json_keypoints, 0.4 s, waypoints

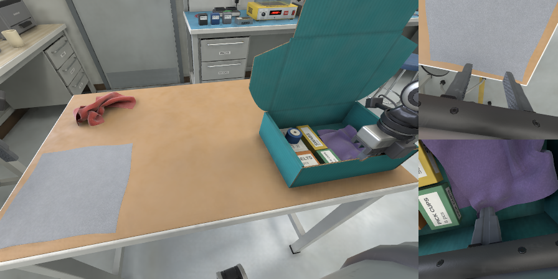R 265 -476 18, -1 2 -100, -12 -99 -1, 0. L 422 300 112, 0 0 -100, -99 12 0, 50. Base. Head -17 46. Camera 117 -24 393, 67 -21 -72, -30 -96 0
{"right": {"points": [265.8, -478.1, 137.5, 266.0, -466.4, 17.7, 263.6, -486.3, 17.4]}, "left": {"points": [421.4, 300.1, 232.1, 386.9, 304.4, 112.0, 456.6, 296.2, 112.2]}, "base": [0.0, 0.0, 0.000], "head": [-0.300, 0.801]}

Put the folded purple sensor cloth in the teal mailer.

{"right": {"points": [266.9, -475.3, 135.5, 267.1, -463.6, 15.6, 264.7, -483.4, 15.4]}, "base": [-0.1, 0.0, 0.000]}
